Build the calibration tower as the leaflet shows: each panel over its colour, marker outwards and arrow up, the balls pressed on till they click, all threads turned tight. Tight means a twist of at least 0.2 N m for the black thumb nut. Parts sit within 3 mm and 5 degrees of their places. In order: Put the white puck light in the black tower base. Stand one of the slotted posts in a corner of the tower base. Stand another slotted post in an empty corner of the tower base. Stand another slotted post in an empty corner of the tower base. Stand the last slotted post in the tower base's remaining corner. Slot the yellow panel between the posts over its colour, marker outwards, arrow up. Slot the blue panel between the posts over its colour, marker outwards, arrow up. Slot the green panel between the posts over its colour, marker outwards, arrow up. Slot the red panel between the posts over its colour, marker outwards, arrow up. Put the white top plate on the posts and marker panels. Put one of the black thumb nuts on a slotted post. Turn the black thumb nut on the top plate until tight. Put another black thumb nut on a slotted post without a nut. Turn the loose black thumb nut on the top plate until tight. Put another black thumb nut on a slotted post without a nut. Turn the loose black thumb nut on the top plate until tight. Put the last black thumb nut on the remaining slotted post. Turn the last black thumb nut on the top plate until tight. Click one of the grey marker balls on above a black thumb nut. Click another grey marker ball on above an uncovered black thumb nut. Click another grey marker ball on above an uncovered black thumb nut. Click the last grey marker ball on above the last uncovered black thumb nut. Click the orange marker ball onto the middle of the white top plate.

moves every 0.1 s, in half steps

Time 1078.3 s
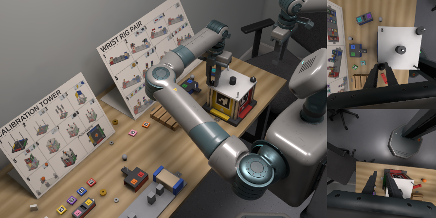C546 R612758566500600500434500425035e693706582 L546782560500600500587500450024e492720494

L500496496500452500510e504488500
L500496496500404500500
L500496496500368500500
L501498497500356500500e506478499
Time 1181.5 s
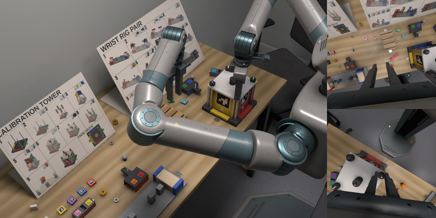C546 R570782541501600500462500408024e616684605 L504758517500600500571500570034e483708437

R504498499501636502500
R502498499501628502500
R502496499500592500500
R503496501500552500500
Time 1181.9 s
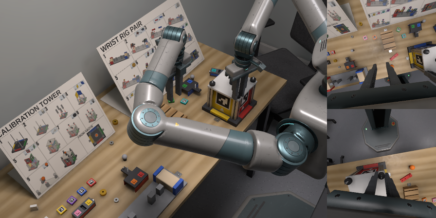C546 R570782540500600500414500450025e617676600 L504758517500600500571500570034e483708437

hold
hold
hold
hold
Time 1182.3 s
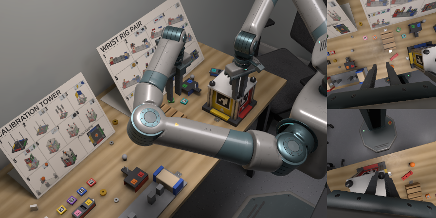C546 R570782541500600500411500454024e617675599 L504758517500600500571500570034e483708437

R502498499500542500500e500482485
R502498499500580500500
R502498499500576500500
R502496499500548500500
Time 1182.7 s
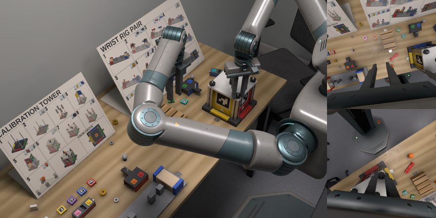C546 R570782540500600500401500486025e618672596 L504758517500600500571500570034e483708437

hold
hold
hold
hold
R503496501501504502510
